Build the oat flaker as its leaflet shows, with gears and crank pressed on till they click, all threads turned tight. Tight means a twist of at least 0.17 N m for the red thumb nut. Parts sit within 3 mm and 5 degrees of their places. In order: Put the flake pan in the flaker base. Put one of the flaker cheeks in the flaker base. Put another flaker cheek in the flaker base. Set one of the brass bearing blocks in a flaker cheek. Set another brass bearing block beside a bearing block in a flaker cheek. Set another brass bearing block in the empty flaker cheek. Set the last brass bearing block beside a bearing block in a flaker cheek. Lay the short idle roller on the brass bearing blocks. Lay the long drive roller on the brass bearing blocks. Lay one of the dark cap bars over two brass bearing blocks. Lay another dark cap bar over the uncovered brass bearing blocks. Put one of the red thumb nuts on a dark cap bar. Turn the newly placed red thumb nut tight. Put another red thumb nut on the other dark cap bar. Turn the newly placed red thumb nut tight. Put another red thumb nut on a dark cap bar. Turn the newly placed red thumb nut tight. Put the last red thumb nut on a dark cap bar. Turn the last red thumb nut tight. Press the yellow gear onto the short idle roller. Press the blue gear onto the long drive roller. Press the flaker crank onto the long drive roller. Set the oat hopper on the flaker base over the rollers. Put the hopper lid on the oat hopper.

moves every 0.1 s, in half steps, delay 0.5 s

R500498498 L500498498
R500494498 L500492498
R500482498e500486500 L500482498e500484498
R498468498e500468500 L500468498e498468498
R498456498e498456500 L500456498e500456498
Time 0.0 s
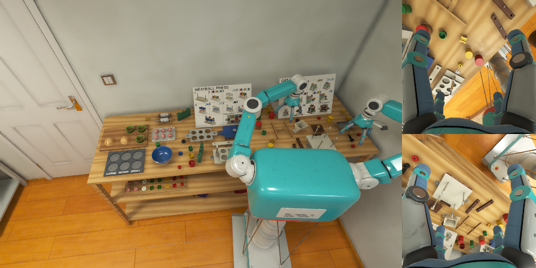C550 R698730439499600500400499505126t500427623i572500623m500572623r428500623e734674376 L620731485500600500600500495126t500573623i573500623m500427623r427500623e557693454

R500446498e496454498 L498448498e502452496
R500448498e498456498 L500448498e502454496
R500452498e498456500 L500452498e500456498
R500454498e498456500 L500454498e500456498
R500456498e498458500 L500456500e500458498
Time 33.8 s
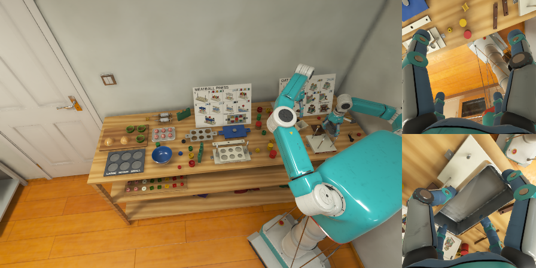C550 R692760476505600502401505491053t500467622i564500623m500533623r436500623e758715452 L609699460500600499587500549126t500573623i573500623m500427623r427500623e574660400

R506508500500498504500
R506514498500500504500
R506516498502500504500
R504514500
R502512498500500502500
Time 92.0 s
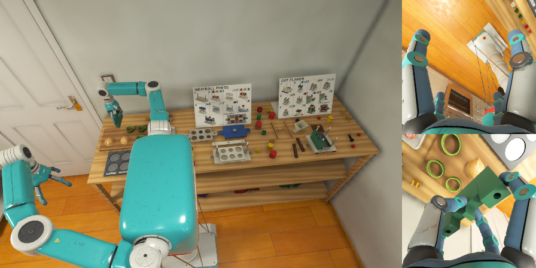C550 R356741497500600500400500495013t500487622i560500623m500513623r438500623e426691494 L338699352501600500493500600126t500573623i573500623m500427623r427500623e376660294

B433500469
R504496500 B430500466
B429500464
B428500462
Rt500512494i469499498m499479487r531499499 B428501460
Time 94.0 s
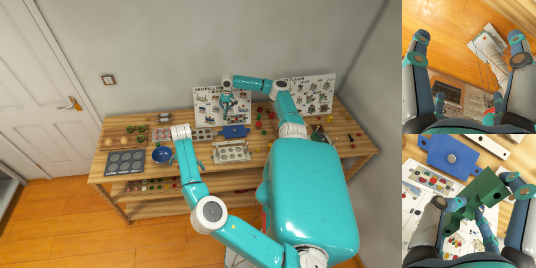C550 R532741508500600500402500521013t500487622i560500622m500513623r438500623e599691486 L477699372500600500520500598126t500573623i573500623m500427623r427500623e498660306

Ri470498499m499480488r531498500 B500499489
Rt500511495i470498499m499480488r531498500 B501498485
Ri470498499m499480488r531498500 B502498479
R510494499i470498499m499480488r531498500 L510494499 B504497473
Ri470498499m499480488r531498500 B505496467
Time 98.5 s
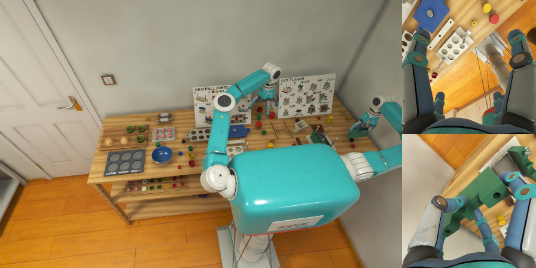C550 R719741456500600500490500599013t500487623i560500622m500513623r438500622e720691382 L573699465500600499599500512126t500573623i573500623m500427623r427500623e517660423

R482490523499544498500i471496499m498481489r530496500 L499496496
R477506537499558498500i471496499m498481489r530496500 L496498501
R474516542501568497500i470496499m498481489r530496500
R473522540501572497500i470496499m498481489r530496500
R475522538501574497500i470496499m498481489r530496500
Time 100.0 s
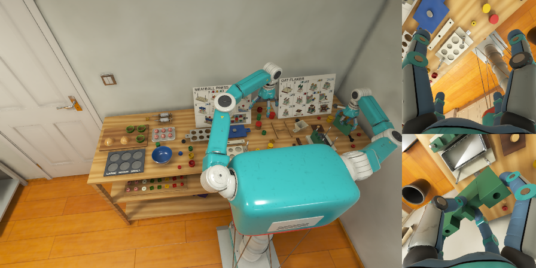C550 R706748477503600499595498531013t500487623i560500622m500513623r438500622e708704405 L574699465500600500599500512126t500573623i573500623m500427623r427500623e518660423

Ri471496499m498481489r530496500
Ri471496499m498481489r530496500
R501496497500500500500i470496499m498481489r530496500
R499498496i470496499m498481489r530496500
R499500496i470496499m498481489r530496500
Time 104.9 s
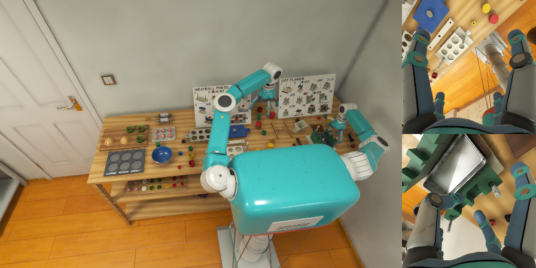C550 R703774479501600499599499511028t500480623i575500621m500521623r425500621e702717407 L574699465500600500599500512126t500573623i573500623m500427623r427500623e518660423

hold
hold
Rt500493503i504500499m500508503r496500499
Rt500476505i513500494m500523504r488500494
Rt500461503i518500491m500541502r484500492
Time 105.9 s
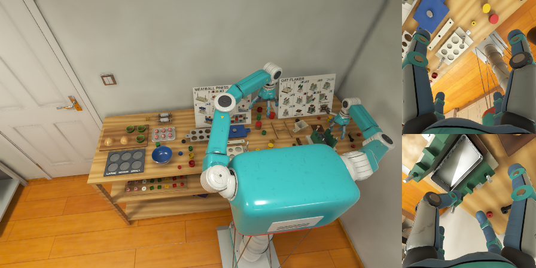C550 R704766479501600499599499511043t500471626i575500622m500528626r425500622e703713407 L574699465500600500599500512126t500573623i573500623m500427623r427500623e518660423

R499496498t500503499m500497499r497500498
R493490498502496499500t500512500m500489500
R485486499500492500500m500489500r499500499
R465484501500480500500t500511499m500489499
R440484503500468500500t500507499m500490499
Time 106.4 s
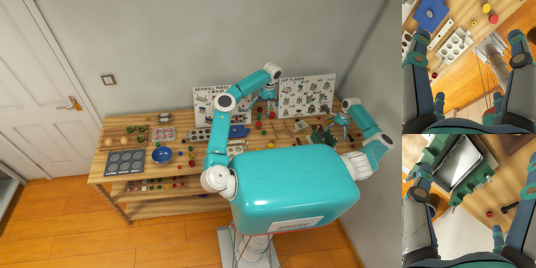C550 R704766479501600499599499511126t500428624i594500610m500571624r407500611e703713407 L574699465500600500599500512126t500573623i573500623m500427623r427500623e518660423

R417490504501456502500t500505500m500489500
R401494508499446503500t500505500m500488500
R393496508498442501500t500505500m500487500
R391496509500442500500t500507500m500488500
R392496506501440502500t500508500m500488500
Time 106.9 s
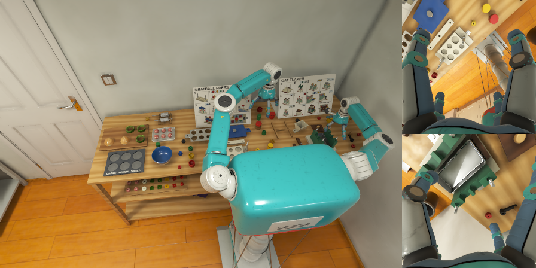C550 R700764479502600499598499519107t500440624i596500608m500560624r404500609e703713407 L574699465500600500599500512126t500573623i573500623m500427623r427500623e518660423

R392498506499440503500t500508500m500488500
R392500506499442503500t500508500m500488500
R392504506499442503500t500507500m500489500
R397514507501440502500t500511500m500495500
R401526506500440500500t500512500m500496500
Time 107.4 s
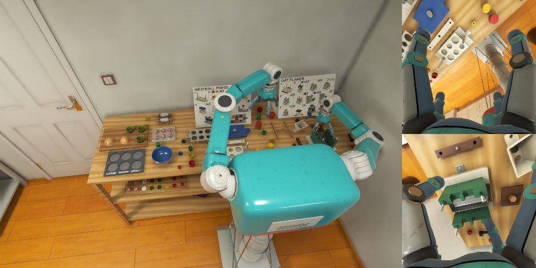C550 R673763482502600499578499563082t500448623i596500608m500544623r404500609e697716414 L574699465500600500599500512126t500573623i573500623m500427623r427500623e518660423

R403536505500442500500t500512500
R405544504501442502500t500504499i500500501m500491498
R409548505501444502500t500516494i498500502m500474489r504500503
R417548504501448502500t500505499i500500501m500494498r501500500
R435544503500460500500t500515495i496500503m500485493r503500502
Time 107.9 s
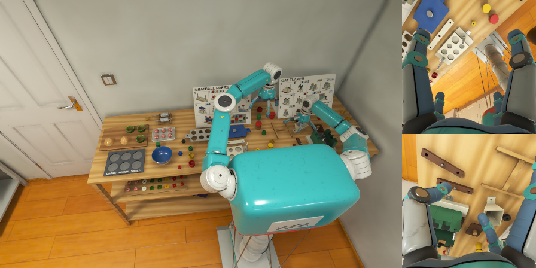C550 R644765484500600500531500595055t500460623i596500608m500529623r404500609e683719424 L574699465500600500599500512126t500573623i573500623m500427623r427500623e518660423

R456540500500472500500t500495503i501500499m500515505r497500498
R477528499501484502500r498500499
R491518499r498500498
R499508498
hold
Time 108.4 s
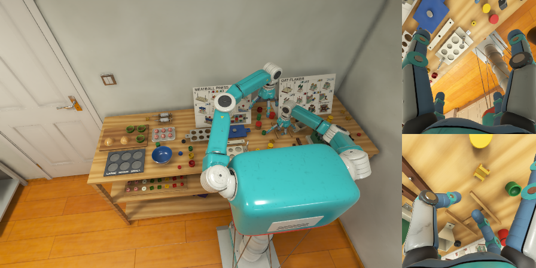C550 R618777487500600500478500597020t500478620i595500609m500512618r406500611e665723431 L574699465500600500599500512126t500573623i573500623m500427623r427500623e518660423

R502498499500500500500i503500497
Rr499500500
R499496498i503500497r500500501
Rr500500501
hold
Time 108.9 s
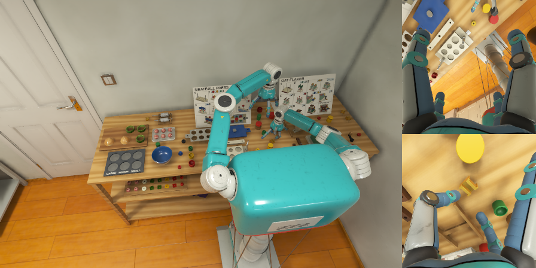C550 R612785487500600500465500594039t500474623i594500611m500526623r405500609e658725431 L574699465500600500599500512126t500573623i573500623m500427623r427500623e518660423

hold
R499494498r499500499
hold
hold
R501498497
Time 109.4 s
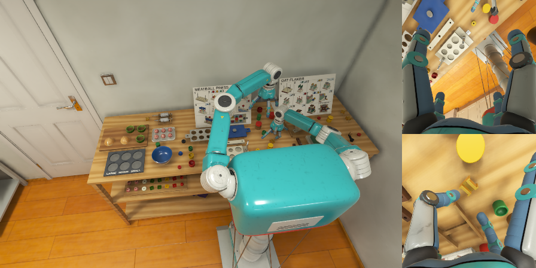C550 R612785487500600500465500593040t500473623i594500611m500527623r403500608e658725432 L574699465500600500599500512126t500573623i573500623m500427623r427500623e518660423

hold
R501504496
R498516494
R497530492
R499540490
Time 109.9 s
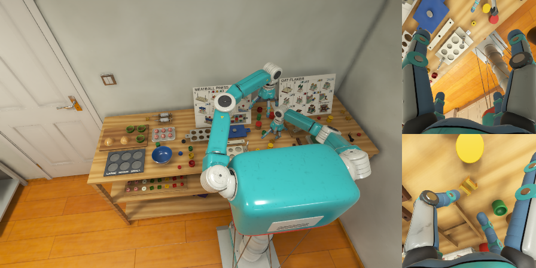C550 R612785487500600500465500593040t500473623i594500611m500527623r405500610e658725432 L574699465500600500599500512126t500573623i573500623m500427623r427500623e518660423

R499542490
R500534494
R499522496
R499514498
R500508500
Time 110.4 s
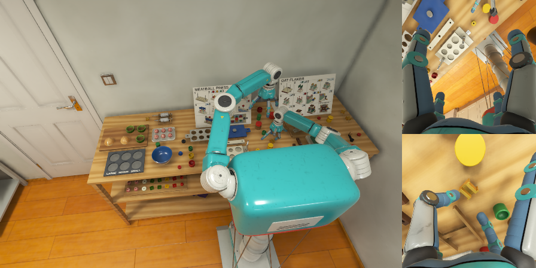C550 R611789486500600500465500594040t500473623i594500611m500527623r405500610e657727431 L574699465500600500599500512126t500573623i573500623m500427623r427500623e518660423

R501502497
hold
hold
hold
Rt500505500i502500498m500496500r499500499
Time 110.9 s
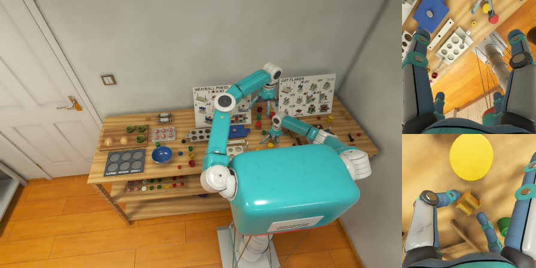C550 R611797485500600500465500594040t500473623i594500611m500527623r405500610e655730429 L574699465500600500599500512126t500573623i573500623m500427623r427500623e518660423

hold
Rt500505500m500496500
Rt500505500m500496500
Rt500505500i503500497m500496500
Rt500505500m500496500
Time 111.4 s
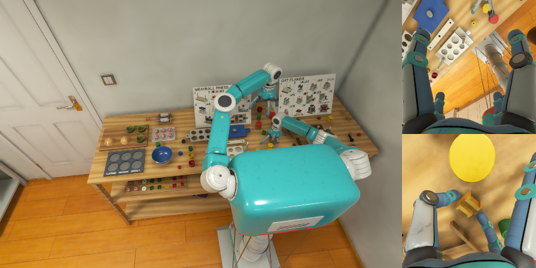C550 R611798485500600500465500594040t500473623i594500611m500527623r405500610e655730429 L574699465500600500599500512126t500573623i573500623m500427623r427500623e518660423

Rt500505500m500496500
Rt500505500m500495500
Rt500505500
Rt500501499m500499499
Rt500506497i502500498m500491496r499500499
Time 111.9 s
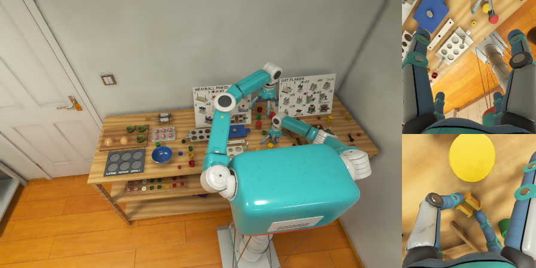C550 R611798485500600500465500594028t500481623i593500611m500522623r405500610e655730429 L574699465500600500599500512126t500573623i573500623m500427623r427500623e518660423

Rt500510493i499500500m500484491r502500502
Rt500513492i497500503m500480489r505500504
Rt500513493i496500503m500482490r507500505
Ri496500503r506500505
Rr506500504
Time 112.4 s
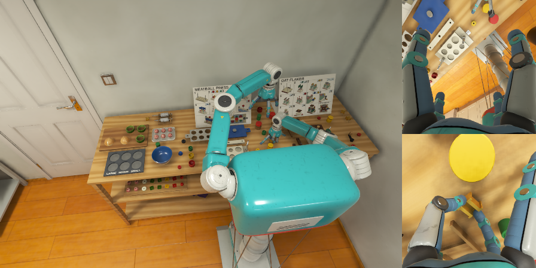C550 R611798485500600500465500594020t500486624i593500611m500519624r405500610e655730429 L574699465500600500599500512126t500573623i573500623m500427623r427500623e518660423

Rt500509495i496500503m500487493r506500504
Rt500505498i497500502m500492497
Rt500504498i498500501m500494498r504500502
Rt500503499i503500498r496500497
Ri503500498
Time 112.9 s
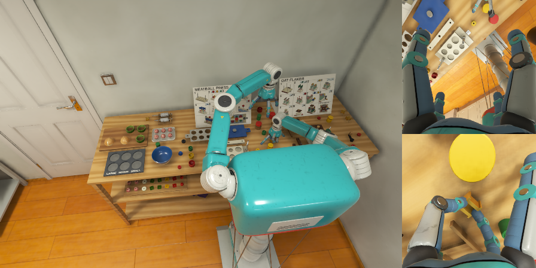C550 R611798485500600500465500594013t500488622i588500615m500515621r412500615e655730429 L574699465500600500599500512126t500573623i573500623m500427623r427500623e518660423

Ri503500498r493500495
Ri503500498m500494497r493500495
Ri503500498r493500495
Rt500504498r494500495
Ri503500498r495500496
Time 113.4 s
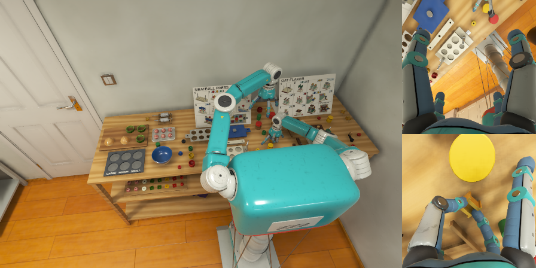C550 R611798485500600500465500594014t500488622i583500619m500515622r418500619e655730429 L574699465500600500599500512126t500573623i573500623m500427623r427500623e518660423

hold
hold
hold
hold
hold
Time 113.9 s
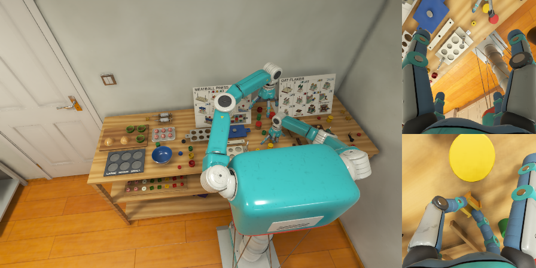C550 R611798485500600500465500594013t500488622i588500615m500515622r407500611e655730429 L574699465500600500599500512126t500573623i573500623m500427623r427500623e518660423

R500500500
hold
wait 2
R501490497e506492504
R503478497
R511462496502508499500
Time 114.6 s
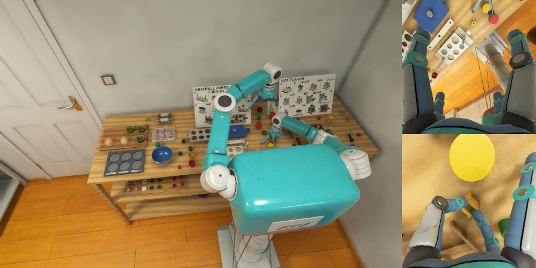C550 R611798485500600500465500594013t500488622i590500614m500515622r404500609e655730429 L574699465500600500599500512126t500573623i573500623m500427623r427500623e518660423

R524450490502520499500
R542442482500534500500
R557438475500546500500
R570436468500556500500
R577438464500562500500
